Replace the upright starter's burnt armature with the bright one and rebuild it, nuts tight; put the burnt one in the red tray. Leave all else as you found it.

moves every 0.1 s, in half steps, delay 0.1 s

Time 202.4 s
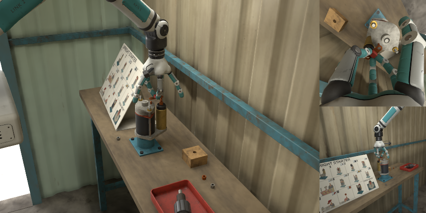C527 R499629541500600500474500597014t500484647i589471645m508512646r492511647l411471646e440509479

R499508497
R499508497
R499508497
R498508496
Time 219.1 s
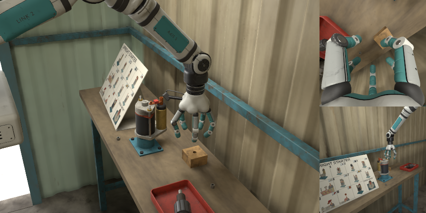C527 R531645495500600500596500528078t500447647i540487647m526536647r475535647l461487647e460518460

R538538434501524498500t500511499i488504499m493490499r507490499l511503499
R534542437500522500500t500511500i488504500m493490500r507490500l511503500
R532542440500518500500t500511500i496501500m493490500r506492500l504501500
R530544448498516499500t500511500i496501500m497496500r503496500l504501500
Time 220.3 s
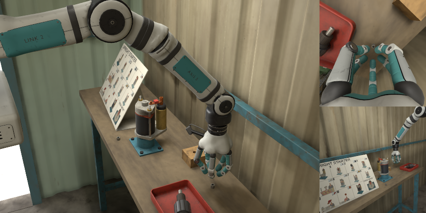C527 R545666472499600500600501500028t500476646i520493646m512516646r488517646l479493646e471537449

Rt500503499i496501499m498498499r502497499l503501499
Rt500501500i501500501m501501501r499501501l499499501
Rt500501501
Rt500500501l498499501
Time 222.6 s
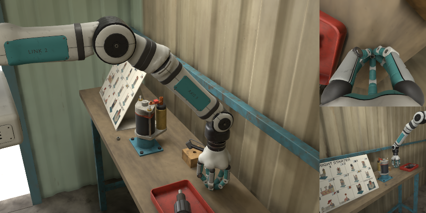C527 R546680473500600500600500500013t500487648i513496647m508512647r491512647l486495647e472551450

Ri494502499m499499499l501500499
Rt500507496i494502496m496494496r504494496l506502496
Rt500512495i489504493m493491493r509489493l512504493
R498502496t500515492i484505489m489485489r512484489l518506489
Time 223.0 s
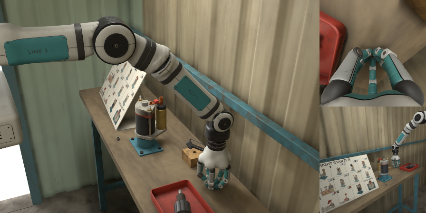C527 R546680473500600500600500500011t500487647i511496648m507510647r491512647l486495647e472551450

R496492495500498500500i483505489m489485489r512484489l518506489
R494478499500490500500
R485456512501470498500i485505490
R473442525500448500500r510484489l517507490
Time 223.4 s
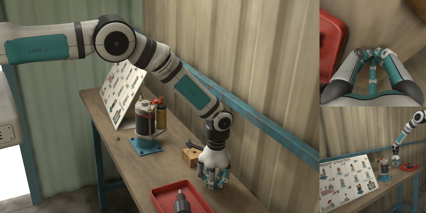C527 R546679472500600500600500503009t500489647i510497646m507510647r492512647l488496646e472548450

R459434536500428500500
R453434542500414500500
R454436544500408500500
R455442543499406502500
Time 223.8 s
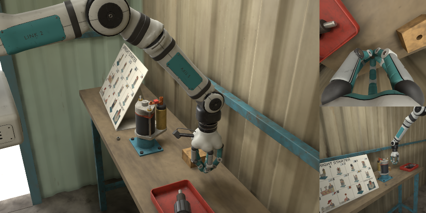C527 R538665480501600500586499552009t500490647i510497646m507510647r492512647l488496647e468532454

R456448541499406502500
R458452538500406500500
R458452538500406500500
R458452538499406502500t500513493i485505490r510483489l517508488
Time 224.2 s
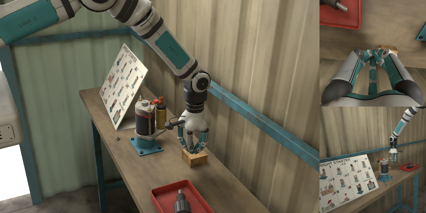C527 R529654489501600500531500595008t500490647i510497646m507510647r492512647l488496647e462520458

R458454538499406502500
R460456539502406501500
R460458539502406501500
R458458537500408500500
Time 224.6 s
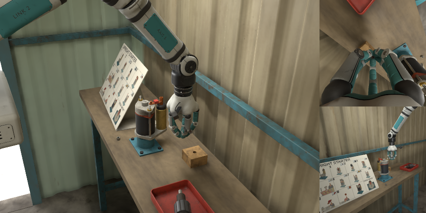C527 R520644498500600500460500592009t500490647i510497646m507510647r492512647l488496647e455511462

R454456540500408500500
R453456542500406500500
R452456543499406502500
R451454545499406502500
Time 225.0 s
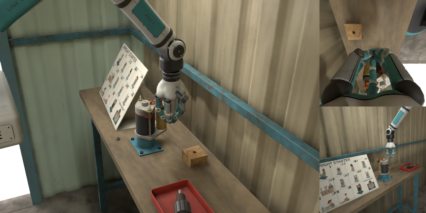C527 R510635508501600500410500544009t500490647i510497646m507510647r492512647l488496647e447503465

R446454549500408500500m488485489
R442458551502412501500
R446470549502426501500
R456486541500444500500
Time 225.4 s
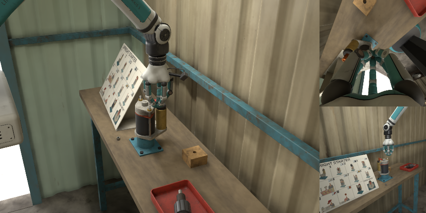C527 R498626519500600500403500476009t500490647i510497646m507510647r492512647l488496647e439497468

R475510522500468500500
R491524506502486501500
R499518497
hold
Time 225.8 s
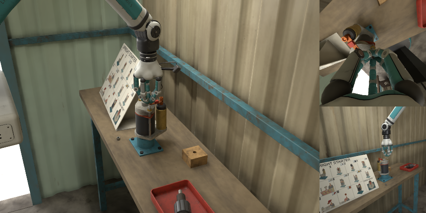C527 R492627525500600500414500449009t500490647i510497646m507510647r492512647l488496647e436498471

R498498496500500500500
hold
hold
Rt499512493i486505491m487485488r511482488l517509488
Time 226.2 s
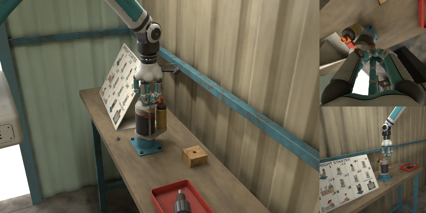C527 R492628525500600500414500449009t500490647i510497646m507510647r492512647l488496647e437498471

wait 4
R500498496
hold
hold
hold
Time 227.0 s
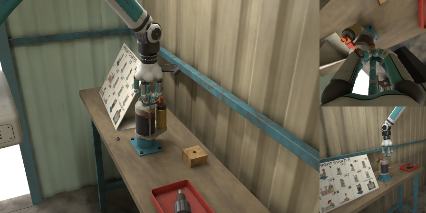C527 R492628525500600500414500449009t500490647i510498646m507510647r492512647l488496647e437498471

hold
R499498497
R501500498
R501502498t499511494i487504492r511482487
R499506497
R498508496
R498508496
